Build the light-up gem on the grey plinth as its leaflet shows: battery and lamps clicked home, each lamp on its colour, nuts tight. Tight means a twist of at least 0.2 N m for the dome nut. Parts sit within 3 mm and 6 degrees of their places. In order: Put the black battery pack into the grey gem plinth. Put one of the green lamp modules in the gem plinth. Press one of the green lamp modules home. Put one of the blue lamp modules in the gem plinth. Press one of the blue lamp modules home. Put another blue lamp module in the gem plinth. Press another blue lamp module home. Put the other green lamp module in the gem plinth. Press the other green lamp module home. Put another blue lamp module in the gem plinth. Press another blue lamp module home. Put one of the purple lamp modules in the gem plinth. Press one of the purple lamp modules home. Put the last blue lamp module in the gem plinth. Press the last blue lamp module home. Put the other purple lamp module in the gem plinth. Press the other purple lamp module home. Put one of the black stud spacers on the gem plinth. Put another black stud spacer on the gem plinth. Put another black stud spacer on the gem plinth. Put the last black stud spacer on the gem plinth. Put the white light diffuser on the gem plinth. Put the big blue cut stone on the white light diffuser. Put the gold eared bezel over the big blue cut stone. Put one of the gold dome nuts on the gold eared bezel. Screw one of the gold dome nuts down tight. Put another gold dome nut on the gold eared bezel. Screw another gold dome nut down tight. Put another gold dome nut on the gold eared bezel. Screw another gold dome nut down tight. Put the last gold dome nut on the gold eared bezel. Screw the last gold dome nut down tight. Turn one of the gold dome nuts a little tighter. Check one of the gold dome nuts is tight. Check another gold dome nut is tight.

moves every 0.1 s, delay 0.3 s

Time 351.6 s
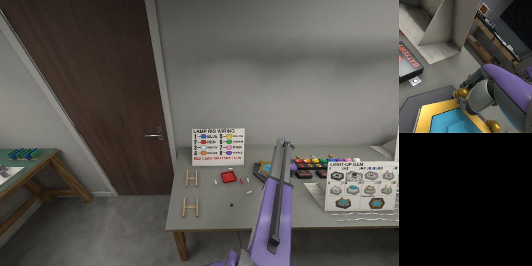C535 R650691401500600500530500405019t515529622i525563623m506564624r492529565l483531557e625639406

R499499499500442499500t500495500i500506500m500505499r500500501l500500501
R499499499501443499500t500496500i500510500r499501505l499500505
R499499499501443499500t500498500i499505500m500503500r499501506l500499507
R499499499501442500500i499500500l500501509
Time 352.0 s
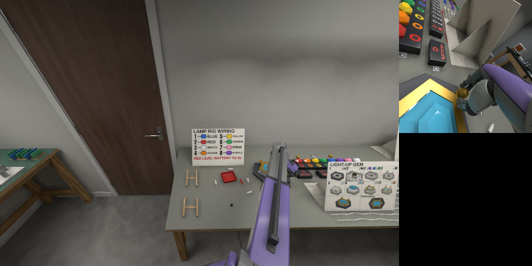C535 R650691401499600499584500446023t515528622i525565623m506566623r492529565l483531556e614639394

R499499498501442499500t500501500r500501503l500501505
R500499498501442500500r500501503l500501504
R500499498501443500500r500501503
R501499499501443500500r500501503l500501502
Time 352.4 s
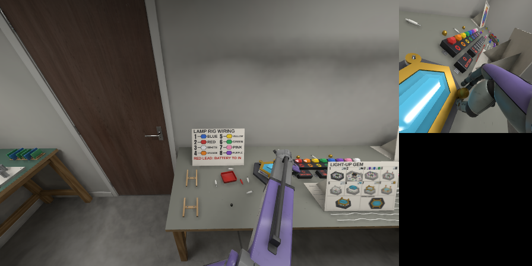C535 R650691401499600499600501509031t515525622i524571623m506570623r492529571l483530563e609638375

R501499499502443500500r500501503l500501502
R501499499502443500500l500501502
R500498500501443501500r500500502l500501504
R500498500501446501500
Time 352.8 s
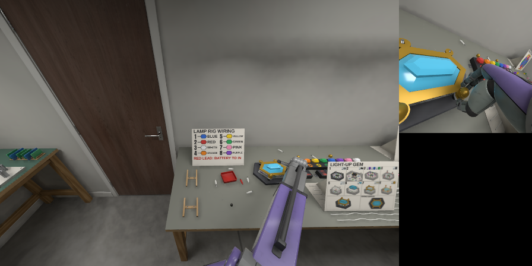C535 R650691401500600498558501581029t515525622i524570623m506570623r492531575l482531567e618638360

R500498500501463501500
hold
hold
hold
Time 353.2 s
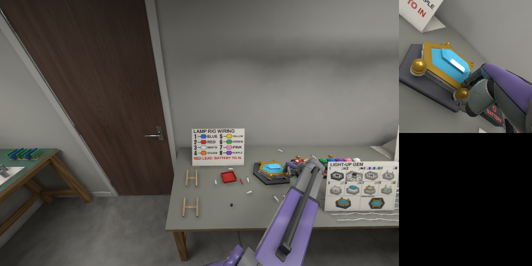C535 R650691401502600499490501600029t515525622i524570623m506570623r492531578l482532570e635638357

R500500500500500501500
hold
hold
R499499499500501500500t500503500i500493500m500496500
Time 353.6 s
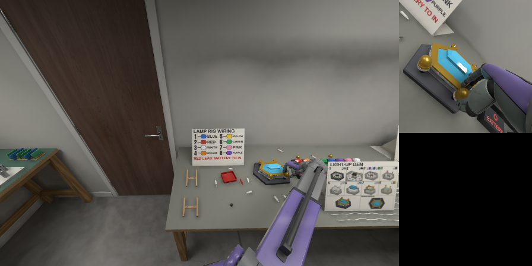C535 R650691401501600500483500598029t515525622i524570623m506570623r492531578l482532570e639638358

Rt500505500i500492499m500495500
R499499500500501500500i500492499m500495500
Rt500504500i500499500m500495500
R500499499500502500500t500499500m500495500
